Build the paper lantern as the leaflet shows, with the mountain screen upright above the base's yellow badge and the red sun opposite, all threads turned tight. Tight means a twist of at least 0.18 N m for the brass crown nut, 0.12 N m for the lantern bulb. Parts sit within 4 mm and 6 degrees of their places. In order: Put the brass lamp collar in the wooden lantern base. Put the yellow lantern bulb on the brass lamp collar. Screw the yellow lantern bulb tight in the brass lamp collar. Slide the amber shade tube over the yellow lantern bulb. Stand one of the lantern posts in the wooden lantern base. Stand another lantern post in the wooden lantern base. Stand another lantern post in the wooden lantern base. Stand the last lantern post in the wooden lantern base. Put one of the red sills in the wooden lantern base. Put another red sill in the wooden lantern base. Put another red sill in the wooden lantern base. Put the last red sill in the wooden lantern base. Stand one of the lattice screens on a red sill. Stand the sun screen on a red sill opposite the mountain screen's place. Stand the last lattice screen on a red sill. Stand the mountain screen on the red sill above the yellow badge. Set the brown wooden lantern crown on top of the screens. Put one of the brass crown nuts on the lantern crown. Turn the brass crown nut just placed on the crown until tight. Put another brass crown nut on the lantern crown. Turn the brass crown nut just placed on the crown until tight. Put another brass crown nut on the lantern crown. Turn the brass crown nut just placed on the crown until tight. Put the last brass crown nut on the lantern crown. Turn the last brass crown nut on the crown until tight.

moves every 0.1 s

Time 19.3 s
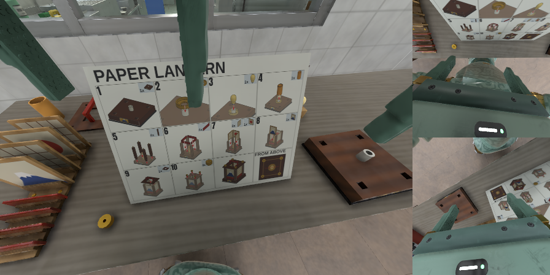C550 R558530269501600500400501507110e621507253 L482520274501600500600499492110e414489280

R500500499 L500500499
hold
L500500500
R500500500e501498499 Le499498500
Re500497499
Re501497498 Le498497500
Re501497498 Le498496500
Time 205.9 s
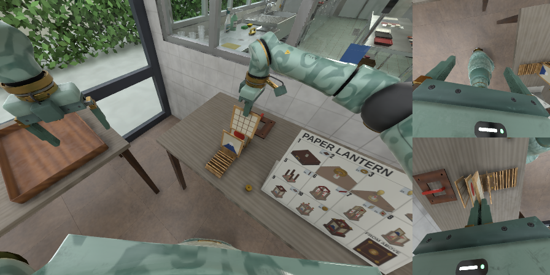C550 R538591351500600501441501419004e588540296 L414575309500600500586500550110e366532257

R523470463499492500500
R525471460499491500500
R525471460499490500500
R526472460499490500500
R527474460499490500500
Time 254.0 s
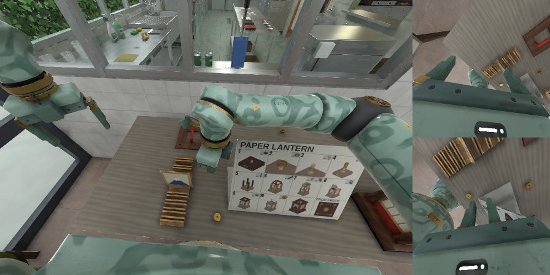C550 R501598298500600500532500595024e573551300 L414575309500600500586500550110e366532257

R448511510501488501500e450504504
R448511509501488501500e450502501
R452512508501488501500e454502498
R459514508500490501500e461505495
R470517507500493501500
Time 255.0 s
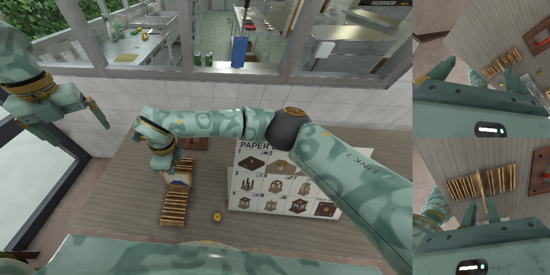C550 R470613303499600500507500600024e542556298 L414575309500600500586500550110e365532257

R500502501
hold
hold
hold
R500502500
R500505500
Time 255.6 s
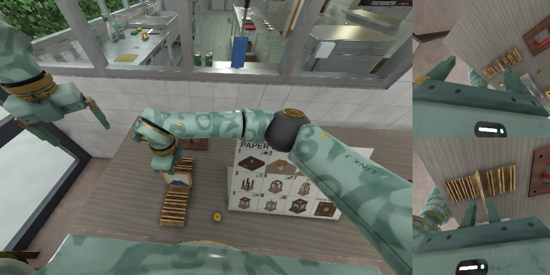C550 R470614303499600501508499600024e542557298 L414575309500600500586500550110e366532257

R501505500
R501505500
R500505500
R500505500
R500506500
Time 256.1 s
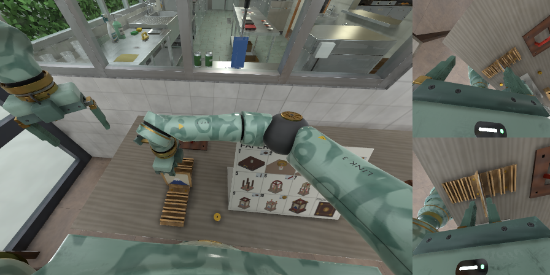C550 R470617303499600501508499600024e542559297 L414575309500600500586500550110e366532257

R500506501
R500505501
R500505500
R500505500
R500505500
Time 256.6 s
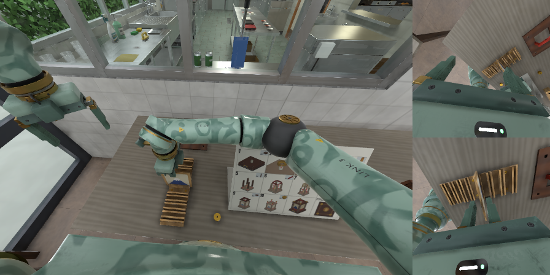C550 R470620304499600501508500600024e542561297 L414575309500600500586500550110e366532257

R500505499
R500505499
R501505500
R501505500
R500505500
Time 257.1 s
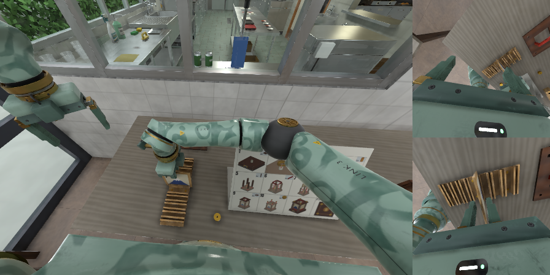C550 R470623304499600501508500600024e542562296 L414575309500600500586500550110e365532257

R500505500
R500506499
R500505499
R500503500
hold
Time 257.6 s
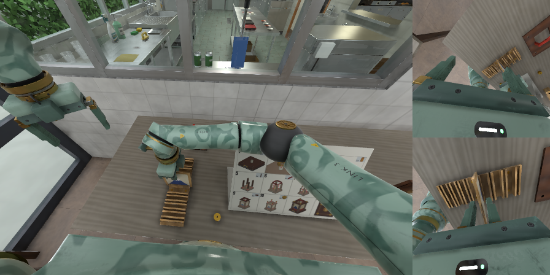C550 R470626304499600501508500600024e542564296 L414575309500600500586500550110e365532257

hold
hold
R500500499500500500476
hold
hold
R501499501
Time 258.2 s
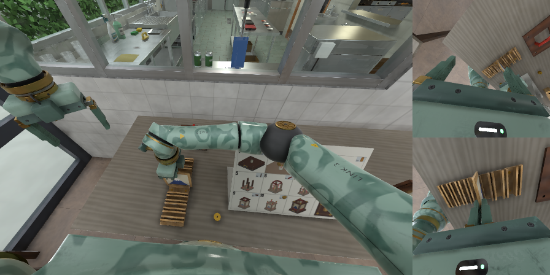C550 R470626303499600500507500600004e542564296 L414575309500600500586500550110e366532257

R501492501
R500481501
R502469501e503484505
R505460500501502500500e506480507
R515457497501507500500e515478508
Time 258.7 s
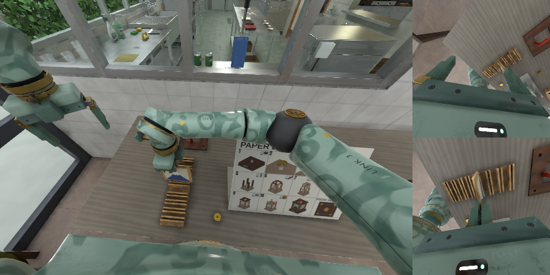C550 R471611303499600501510499600004e544557298 L414575309500600500586500550110e366532257

R527461493500512500500
R537465490499516500500
R542467489499518500500
R543467490499518499500
R543467489498519499500
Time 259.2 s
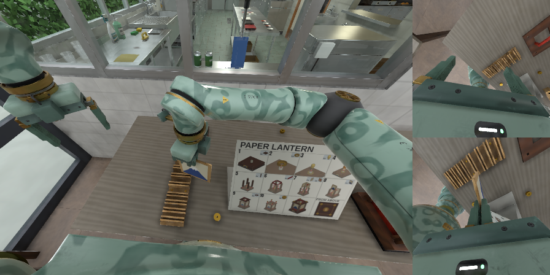C550 R490595299498600502536499593004e562549301 L414575309500600500586500550110e365532257

R543468489499519499500e538490498
R544468489499519499500
R543467489499519500500
R543467489499519500500
R543468489499518499500
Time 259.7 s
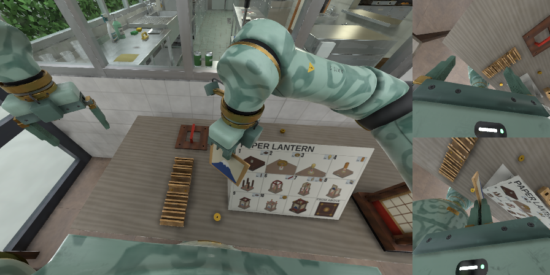C550 R515575293498600501569500572004e583542298 L414575309500600500586500550110e365532257

R543470489499518499500
R543475489499519499500
R544484489499519500500e538498479
R544491489499519500500e538503476
R544496489499519499500
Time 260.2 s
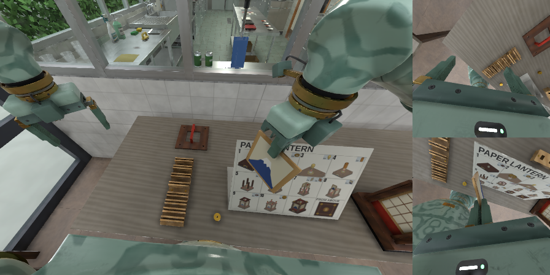C550 R539565288499600502590501544004e604538288 L414575309500600500586500550110e365532257

R543499489499519499500e539497467
R543499490499519500500e540497461
R543499489499519500500
R543499489499518499500
R543499489499518499500
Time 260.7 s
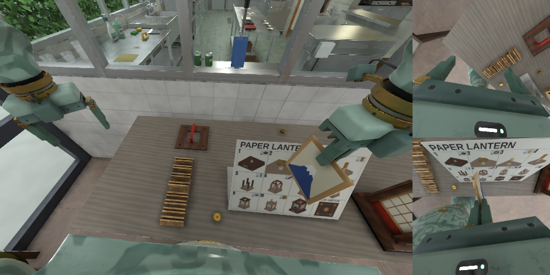C550 R562565282499600501599501510004e625538267 L414575309500600500586500550110e365532257

R543499489500519500500
R544498489500519499500
R544499489499518499500
R543499490499518500500
R544499490500519500500
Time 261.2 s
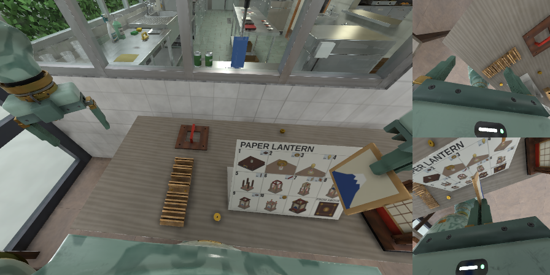C550 R585564277499600501597501475004e637537237 L414575309500600500586500550110e365532257

R544499489500519499500
R543499489500519499500
R543499489500519499500
R544499489499519499500
R544499489499519499500
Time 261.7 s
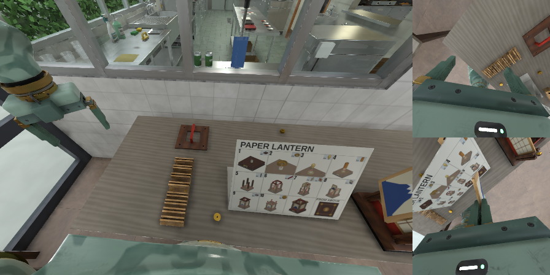C550 R609564272499600501582501443004e637535212 L414575309500600500586500550110e365532257

R544499489500519499500
R544499489500518499500
R544499489499518499500
R543499489499519500500
R544499489500519500500
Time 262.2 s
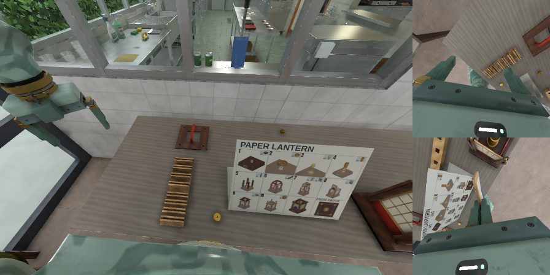C550 R632563266499600500557501418004e634532198 L414575309500600500586500550110e365532257

R544499489500519499500e497499492
R544499489499519499500
R543499490499518499500
R543500489500518499500
R543500489500519499500
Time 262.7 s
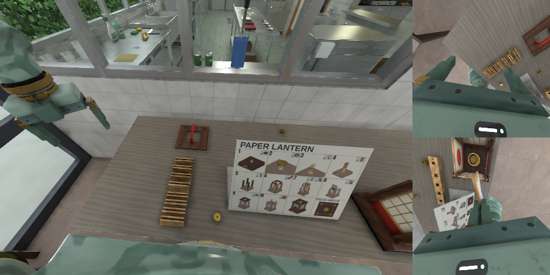C550 R655563261500600501526501403004e633531196 L414575309500600500586500550110e365532257

R544499488499519499500
R541501490499518499500
R537505491500516499500
R528511493500512499500
R516517496500507500500
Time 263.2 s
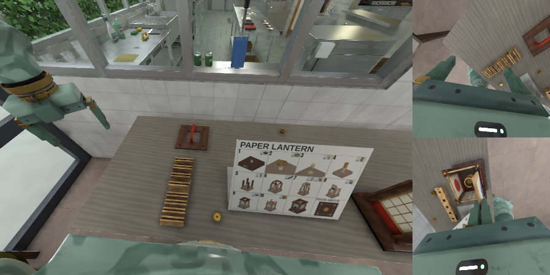C550 R674566257500600500498500400004e634530199 L414575309500600500586500550110e365532257

R507518498500503500500
R503513499
R501507500
R500504500
hold
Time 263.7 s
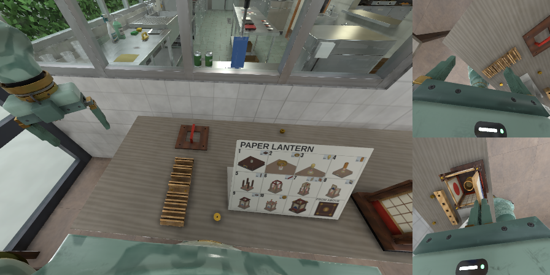C550 R675572257500600500496500400004e634532199 L414575309500600500586500550110e365532257

hold
hold
R498509499
R498518499
R499516499
R500511499e500507498
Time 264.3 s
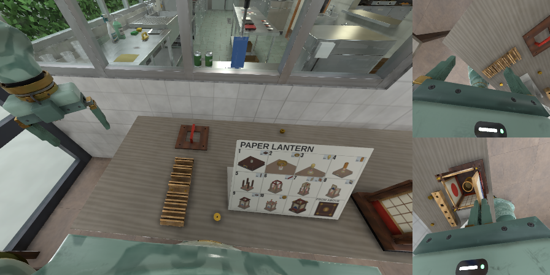C550 R674577256500600500496500400004e634534198 L414575309500600500586500550110e365532257

R499508500
R499507500
hold
R500501500
hold
